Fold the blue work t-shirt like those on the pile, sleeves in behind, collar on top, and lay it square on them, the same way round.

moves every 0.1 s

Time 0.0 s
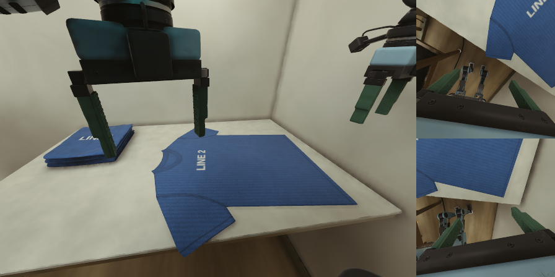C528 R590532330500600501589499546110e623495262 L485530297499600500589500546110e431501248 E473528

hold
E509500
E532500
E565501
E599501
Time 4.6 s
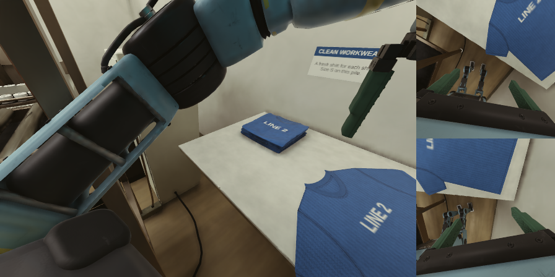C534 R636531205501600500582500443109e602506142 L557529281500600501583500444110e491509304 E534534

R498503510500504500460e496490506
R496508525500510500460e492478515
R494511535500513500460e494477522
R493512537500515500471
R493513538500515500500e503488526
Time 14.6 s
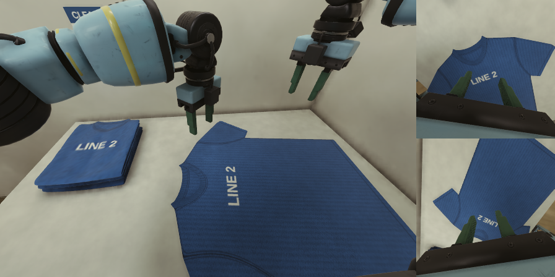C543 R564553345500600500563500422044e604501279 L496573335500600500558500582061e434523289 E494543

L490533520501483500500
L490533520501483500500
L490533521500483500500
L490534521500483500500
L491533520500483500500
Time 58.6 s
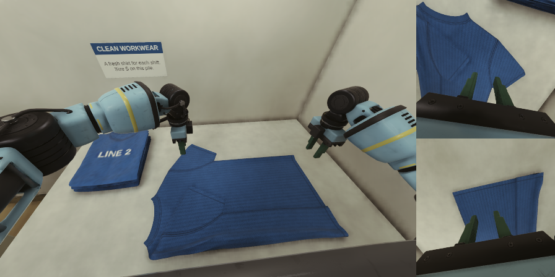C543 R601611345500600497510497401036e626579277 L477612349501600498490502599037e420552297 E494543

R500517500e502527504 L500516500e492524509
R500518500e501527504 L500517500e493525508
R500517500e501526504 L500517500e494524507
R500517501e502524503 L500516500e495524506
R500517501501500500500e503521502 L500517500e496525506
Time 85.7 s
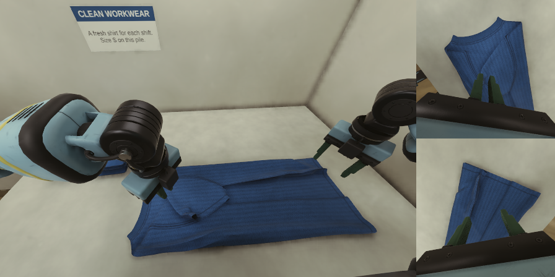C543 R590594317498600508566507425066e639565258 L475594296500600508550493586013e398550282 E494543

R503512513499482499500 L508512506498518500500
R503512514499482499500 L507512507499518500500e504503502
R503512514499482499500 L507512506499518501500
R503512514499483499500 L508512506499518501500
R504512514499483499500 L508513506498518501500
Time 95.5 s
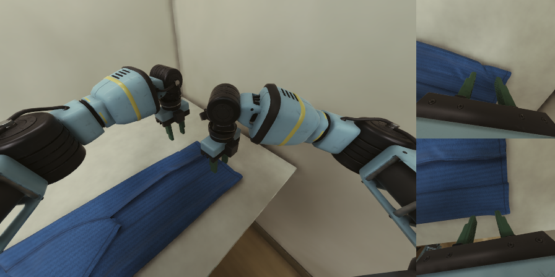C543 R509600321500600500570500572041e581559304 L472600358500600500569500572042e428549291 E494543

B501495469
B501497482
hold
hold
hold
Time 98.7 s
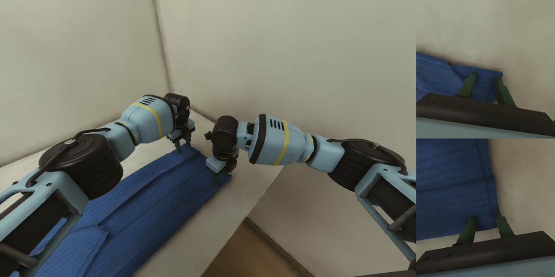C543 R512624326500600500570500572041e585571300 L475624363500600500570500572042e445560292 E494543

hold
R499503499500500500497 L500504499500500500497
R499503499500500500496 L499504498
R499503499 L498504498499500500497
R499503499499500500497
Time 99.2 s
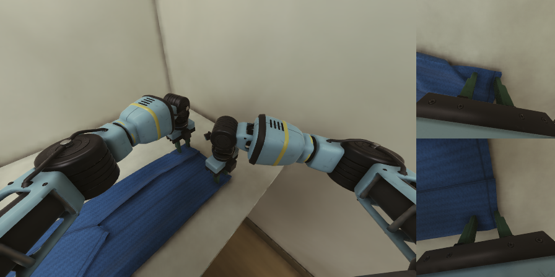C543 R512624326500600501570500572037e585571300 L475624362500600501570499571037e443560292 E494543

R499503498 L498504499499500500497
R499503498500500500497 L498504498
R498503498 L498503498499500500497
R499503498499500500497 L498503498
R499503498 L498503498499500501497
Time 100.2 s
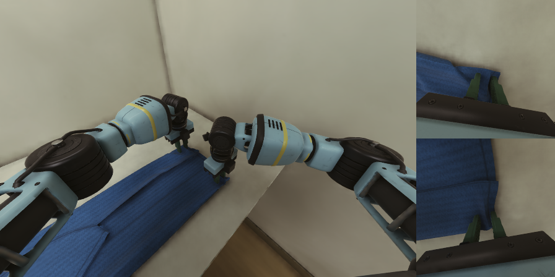C543 R511624325500600500570500572024e584570301 L474624361500600501570499571024e439560292 E494543

L498503498499500500497
R499503498500500500497
R498503498 L498502499500500500497
R498503498499500500497 L498502498
L498502498500500500497
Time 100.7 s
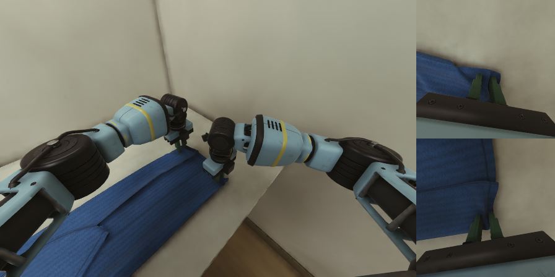C543 R510624324500600501570499572016e583570301 L473624360500600501570499571018e437561292 E494543

R499503498499500500497
L498502499499500500497
R499503498500500500497
L499502499500500500497
R499503499500500500497
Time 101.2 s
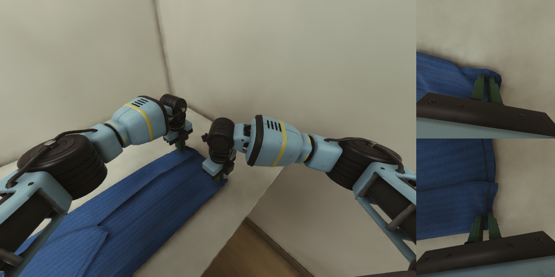C543 R510624324500600501570499572012e583570301 L473624360500600500570499571009e435561292 E494543

L499502499499500501497
hold
L500502500500499500497
hold
hold
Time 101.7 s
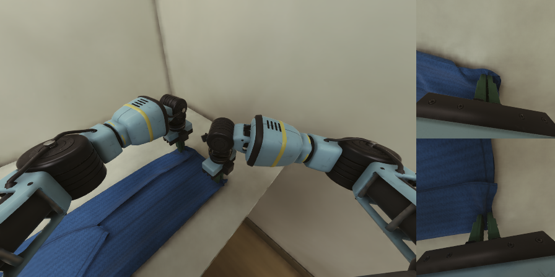C543 R510624324500600501570499571009e583570301 L473624360500600501570500572002e435561292 E494543

L499502500499500500508
R500503499499500500495 L499502500499500500490
R500503499499500500495
R500503500
hold
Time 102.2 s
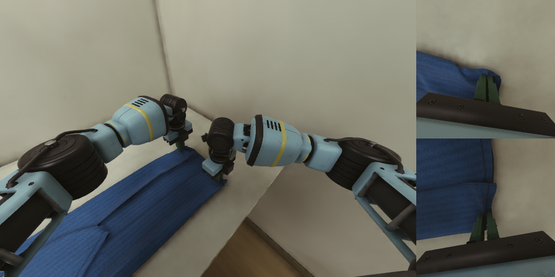C543 R510624323500600500570500571007e583570301 L473624360500600500570500572002e436561292 E494543

R500503500
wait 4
R499500499 L499499499
R498497498 L498496498
R497491497 L497491497
R496486496 L496487496
R495483495 L495484495
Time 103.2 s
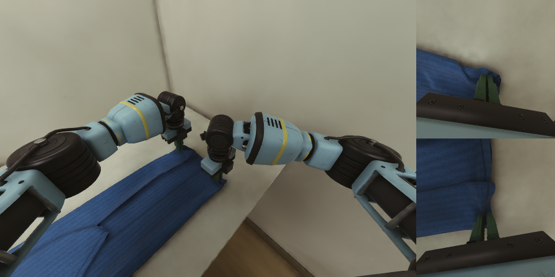C543 R508620322500600500570500571007e582569301 L471620358500600500570500572002e432559292 E494543

R495482495 L495482495
R496480495500500499500 L495480496501500499500
R497479496 L496480496502500498500
R497480497501500498500 L497480496502500498500
R497480497502500498500 L497480497502500498500
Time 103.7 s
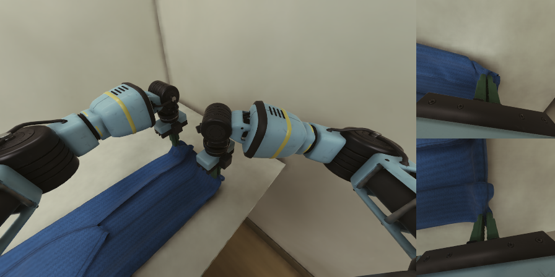C543 R506610320502600502570497572007e580564303 L469610356502600502570497572002e424554291 E494543

R497480497502500498500e493483504 L497480497502500498500
R497480497503501497500e494478504 L497480497502500497500
R497481497503501497500e494476504 L497481498502500497500
R498484497502500497500e494480503 L497485498502500498500
R498488498e495484502 L498488498
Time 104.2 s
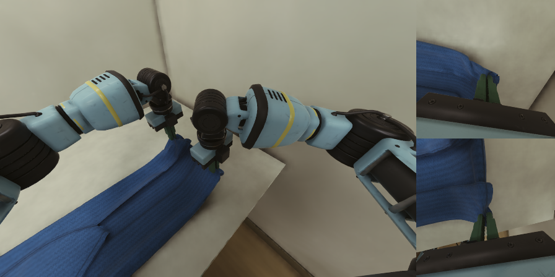C543 R505600318506600507570491571006e577554305 L468600355506600506569491571002e417551290 E494543

R498492499e497488501 L499491499501501499500
R500496500
L500499500
hold
hold
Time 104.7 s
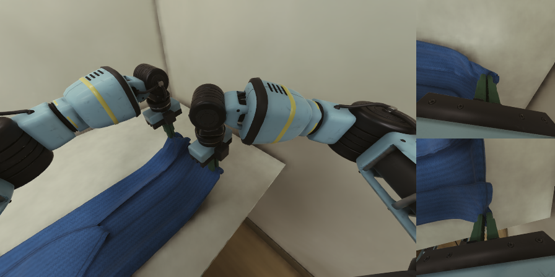C543 R504598318507600507570491571006e577551305 L467598354507600507570490571002e416550290 E494543

R500500500501500500500
hold
R500498500 L500499500
R500495500500500499500 L500496500501500500500
R499492499501500499500e498490500 L499491499501500499500
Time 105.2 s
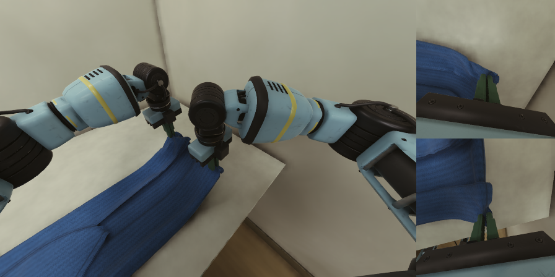C543 R504596318507599507569490571006e577550305 L467596354507599507570490571002e416549290 E494543

R498488499501500499500e498482500 L498487499502500498500
R499484499502500498500e498478500 L499484499
R499482498 L499483498501500498500
R499479498502500498500e496481499 L499479498502500498500
R498478498502500498500e496475498 L498478499502500498500
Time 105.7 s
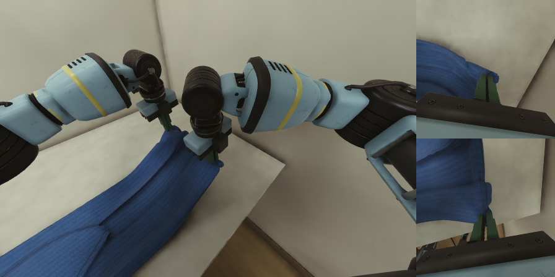C543 R504587317510599511569485571006e575541305 L466587354510599511569485570002e412546289 E494543

R498480498502500498500e494477498 L499480499502500498500
R498481498502500498500e495479497 L498481498502500498500e497497500
R499478499502500498500e494475495 L498478499502500498500e496491498
R499479499502500498500e495475495 L498480499502500498500
R498480498502500498500e495476494 L498480498502500498500
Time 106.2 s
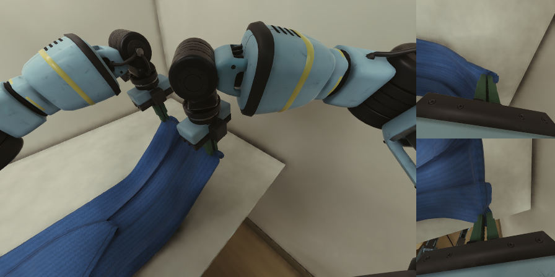C543 R503576316514598514568480570006e572528303 L466576353514598514569481570002e410541287 E494543

R497479498502500497500e493474493 L499478497503500498500
R498479497503500497500e494477493 L498479497503500497500
R498479497503500497500e493479493 L497479498503500497500
R498480497503500497500e492481493 L498481498502500497500
R497479498503500497500e492478491 L498480498503500497500
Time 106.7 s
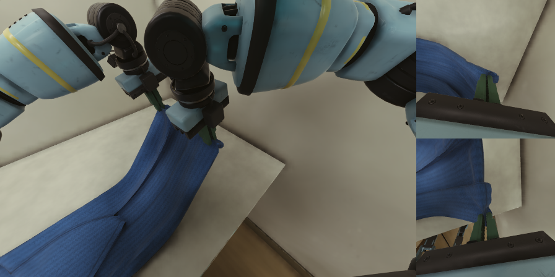C543 R501565315519596519567473569006e569516299 L465565351519597518568474569002e406537286 E494543

R498480498503501497500e492478490 L497480498503500497500
R497480497503500497500e494482491 L497479497503500497500
R498480497503500498500e493486493 L498480497503500497500
R498482498502500498500e494489494 L499483498503500498500
R498486499502500498500 L499486499502500498500
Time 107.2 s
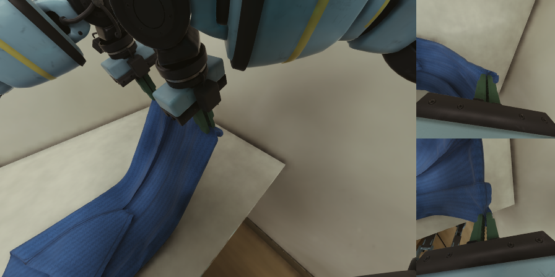C543 R500555314523595523566467568006e565507295 L463555350523594524566467567002e403534284 E494543

R499490499 L499490499
R500494499501500499500 L499494499501500499500
R500497500 L500497500
hold
hold
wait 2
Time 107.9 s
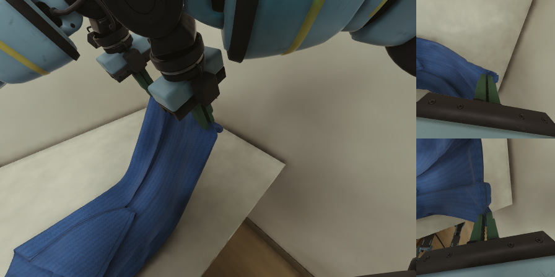C543 R500553314524594525566466567006e564505294 L463553350524594525566466567002e403533283 E494543

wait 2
R497500497 L497500497
R494500493 L494500493
R490500490500500500500 L490500490499500500500
R488500488499500501500 L488500489499500501500
R487500487 L487500487499500501500
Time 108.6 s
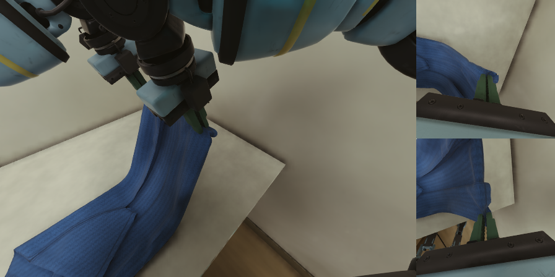C543 R497553310524594524566466567006e561505294 L460553347524594524566466567002e399533281 E494543

R486500485499500501500 L485500485499500501500
R484500484499500501500 L484500483498500501500
R483500483499500501500 L484500483498500501500
R484500483499500501500 L484501483
R484501483498500501500 L484501483499500502500
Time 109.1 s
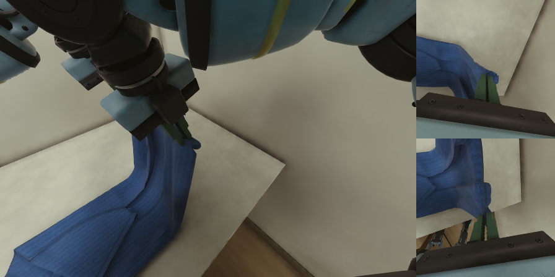C543 R488553301521595522567469568006e553504293 L451553338522595522567469568002e390534276 E494543

R484502484498500502500e486497496 L484502483498500502500
R484503484498500502500 L484502483498500502500
R484503484 L483503484498500502500
R483505483498500502500 L483504484498500502500
R484504484498500502500 L484504484498500501500
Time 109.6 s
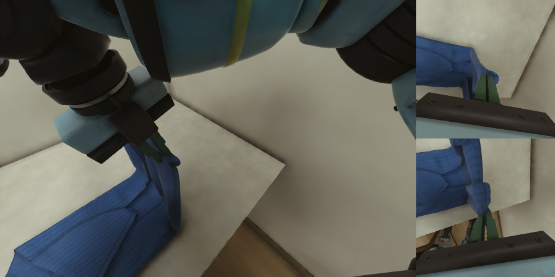C543 R479555292518596519568474569006e546504291 L442555329518597519568474569002e382536269 E494543

R485504485498500502500 L485504484498500501500
R486503486 L487503486498500502500
R488503487499500502500 L488503487498500502500
R491502490 L490503490
R493502492499500501500 L493502492
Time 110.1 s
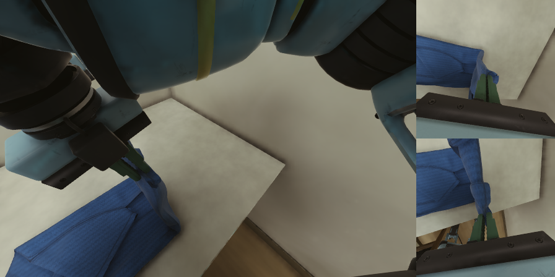C543 R472556285515597516568478569006e540505290 L435556322516597516568477570002e377537264 E494543

L496501496
hold
R500500500 L500500500
hold
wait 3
R501500501 L501500501 B500500501
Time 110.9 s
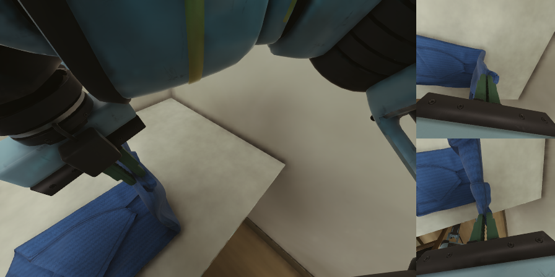C543 R471557284515598516568478570006e539505289 L434557320516597516568478570002e376538263 E494543

R502500501 L503500502 B500501503
R504500502500501500500 L505500503500501500500 B499501504
R505500503 L507500504 B499502506
R507500503500502500500 L509500505500502500500 B499502508
R509500503500502500500 L511500506500502500500 B499502510
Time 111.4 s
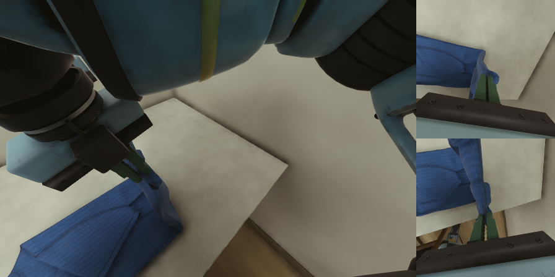C543 R473557285515598516570478568006e541505290 L437557322516597516569478568002e378537265 E494543

R510500504500503500500e510497501 L513500507500503500500e510495509 B499503512
R512500505500503500500e511497501 L516500508500503500500 B498504514
R513500505500503499500 L517499509500503500500 B498504516
R514499505500503500500 L518499509500503500500 B498504517
R516499505500504500500 L521500510500504500500 B498504518
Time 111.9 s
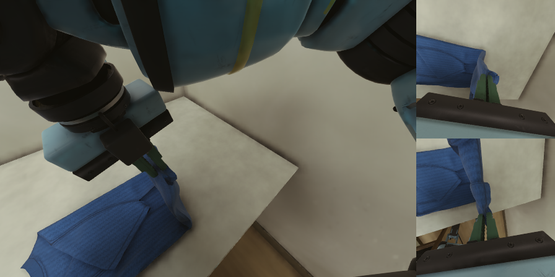C543 R480556288516598515573478565006e547504291 L446556326516598514573478565002e384535271 E494543

R517500506500504500500 L522501511500504500500 B498505519
R517500505500504500500 L523500511500504500500 B498505520
R518500505500504500500 L524499511501504500500 B497505522
R520500506500505500500 L526500511501504500500 B497505523
R521500506500505500500 L528500510500505500500 B497506523
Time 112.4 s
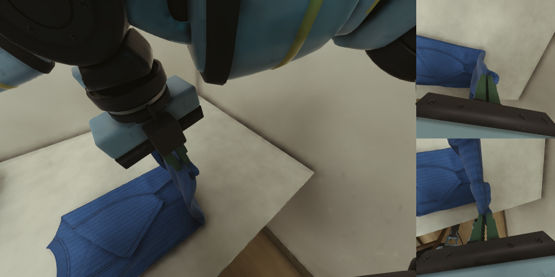C543 R490556291517598513578478558006e557504293 L458556332517598513578478559002e395534279 E494543

R520500505500505499500e519497500 L528500510500505500500 B497506523
R520500505500505499500 L527500510500505500500 B497506524
R521499504500505500500 L528500509500505500500 B497506525
R522500504500504500500 L529500509500504500500 B497506525
R522500504500504500500 L529500509501504500500 B497506524
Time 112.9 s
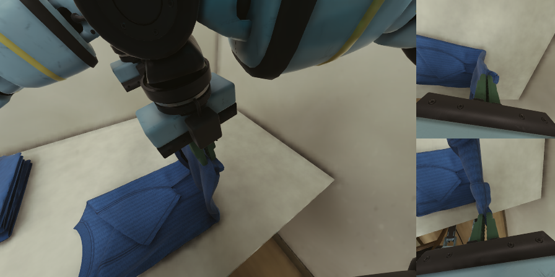C543 R501556293519598512583478552006e567504294 L474556337518598511583479552002e408533286 E494543

R521500504500505500500 L529500508501505499500 B497506524
R521500503500505500500 L529500507500505499500 B498506524
R521500502500505500500 L528500506500505500500 B498505523
R520500502499505500500 L527500506500504500500 B497505522
R520500501499504500500 L527500506500504500500 B497505522
